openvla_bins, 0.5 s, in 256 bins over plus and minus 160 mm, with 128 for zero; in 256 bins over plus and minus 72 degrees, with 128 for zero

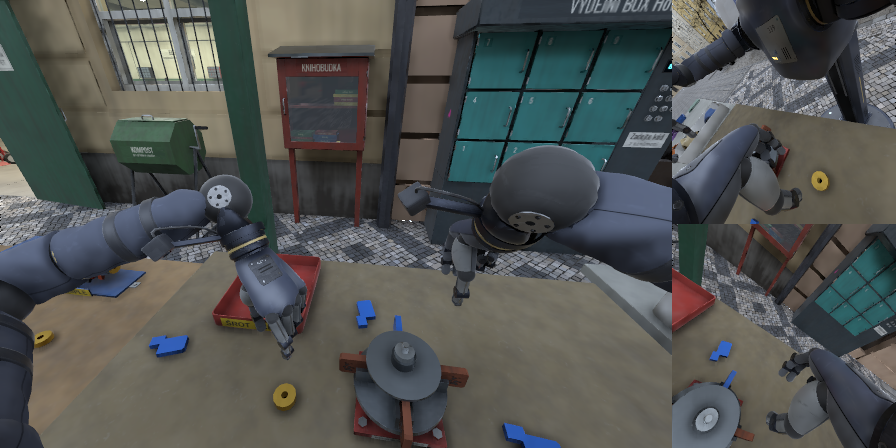R 187 90 410, 1 88 48, 24 -47 85, 53, tips 15 13 124, 24 81 125, 6 81 125, -10 40 66, -21 39 60. L -98 176 404, 0 87 49, -71 -34 61, 35, tips 15 -12 124, 15 -81 125, 6 -43 74, -10 -40 65, -21 -40 58. Base. Camera 1343, 0 -88 -48

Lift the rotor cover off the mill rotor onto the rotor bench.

88 161 121 128 123 126 143 128 127 128 128 128 128 128 128 128 128 128 128 128 128 128 128 117 122 128 128 128 93 128 128 128 128 128 128 128 128 128 128 128 128 128 128 129 128 128 128
